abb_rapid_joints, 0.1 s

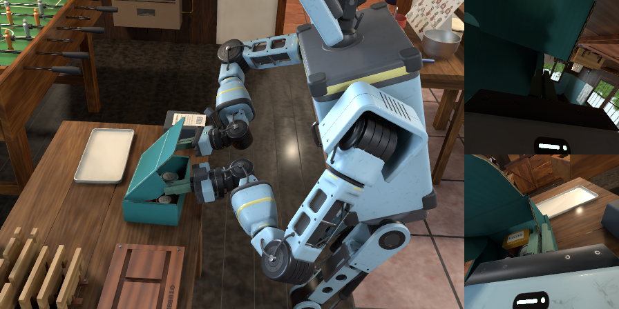R joints 92 26 -114 117 -10 -97 119, 512 -103 124, 95 -7 -30, -11 -99 -11, 4. L joints 47 24 -69 113 -44 -83 86, 506 100 120, 97 14 -19, -16 98 -11, 4. Torso joints 456. Base. Camera 348 1144 1002, -1 -81 -59, -100 -2 4
T_ROB_R: MoveAbsJ [91.9,25.9,-114.1,116.6,-9.6,-97.0,119.4], vmax, fine, tool0;
T_ROB_R: g_MoveTo 3.9;
T_ROB_L: MoveAbsJ [46.8,23.7,-68.9,112.8,-44.4,-82.7,85.6], vmax, fine, tool0;
T_ROB_L: g_MoveTo 3.9;
Set_torso [456.0];
Set_base [0.0,0.0,0.0];

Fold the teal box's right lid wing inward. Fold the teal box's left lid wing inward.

T_ROB_R: MoveAbsJ [88.9,24.2,-118.4,113.1,-19.2,-99.8,123.2], vmax, fine, tool0;
T_ROB_R: g_MoveTo 5.0;
T_ROB_L: MoveAbsJ [45.4,24.0,-72.1,108.1,-54.9,-80.7,93.0], vmax, fine, tool0;
T_ROB_L: g_MoveTo 4.0;
Set_base [0.0,-0.1,0.0];
